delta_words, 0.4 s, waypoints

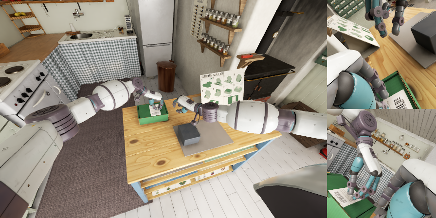R 89 580 585, -35 84 42, -53 -55 65, 8, tips 21 38 153, 24 78 155, 9 54 93. L -46 647 655, 9 100 2, -97 9 -22, 5, tips 21 -46 153, 30 -71 154, 6 -70 155. Base. Head -13 45. Camera 750, 0 71 70, 100 0 0

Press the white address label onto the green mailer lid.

R right 25 up 16 away 17 tipnear 2 ccw 9 tipright 2 open 1t500500500i500499500m500500500 L right 1 down 18 near 1 tipaway 0 close 1t500500500m500500500 B500500500
